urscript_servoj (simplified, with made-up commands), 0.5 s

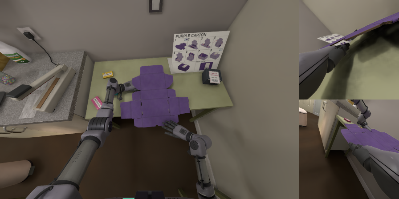R joints -28 7 127 43 -72 -46, 284 -172 734, 0 19 -98, 65 75 14, 29, tips 56 104 74, 30 143 97, 5 153 102, -20 144 98, -44 120 88. L joints 43 3 38 69 -67 -93, 648 101 756, 23 -42 -88, -30 83 -48, 30, tips 56 -104 74, 30 -143 97, 5 -153 102, -20 -145 98, -44 -120 88. Torso joints 421. Base. Head 0 66. Camera 219 0 1511, 41 0 -91, 0 -100 0
right: servoj([-0.4804, 0.1257, 2.2136, 0.7553, -1.2482, -0.8056])
right: rq_move(177)
right: set_thumb([0.056, 0.104, 0.074])
right: set_index([0.030, 0.143, 0.097])
right: set_middle([0.005, 0.153, 0.102])
right: set_ring([-0.020, 0.144, 0.098])
right: set_little([-0.044, 0.120, 0.088])
left: servoj([0.7478, 0.0469, 0.6708, 1.2051, -1.1720, -1.6304])
left: rq_move(177)
left: set_thumb([0.056, -0.104, 0.074])
left: set_index([0.030, -0.143, 0.097])
left: set_middle([0.005, -0.153, 0.102])
left: set_ring([-0.020, -0.145, 0.098])
left: set_little([-0.044, -0.120, 0.088])
set_torso([0.421])
set_base([0.000, 0.000, 0.0000])
set_head([-0.0006, 1.1509])

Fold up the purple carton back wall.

right: servoj([-0.2713, 0.0182, 2.2203, 0.7140, -1.4592, -0.7785])
right: set_thumb([0.055, 0.104, 0.074])
right: set_middle([0.005, 0.153, 0.103])
right: set_little([-0.044, 0.122, 0.085])
left: servoj([0.7528, 0.0531, 0.6580, 1.2446, -1.1736, -1.6784])
left: rq_move(178)
left: set_thumb([0.055, -0.104, 0.074])
left: set_ring([-0.020, -0.144, 0.098])
left: set_little([-0.044, -0.122, 0.085])
